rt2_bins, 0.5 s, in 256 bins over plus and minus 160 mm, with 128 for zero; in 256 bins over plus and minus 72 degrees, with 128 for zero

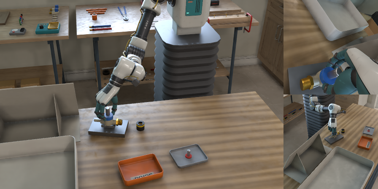R 512 -497 79, 0 0 -100, 50 -87 0, 34, tips 14 23 124, 24 72 125, 5 72 125, -10 40 63, -21 39 56. Base. Camera 1708 -554 945, -83 14 -54, 17 99 0

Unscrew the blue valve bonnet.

0 128 127 128 129 128 165 205 128 128 128 128 127 128 128 127 127 128 128 126 128 128 126 128 128 128
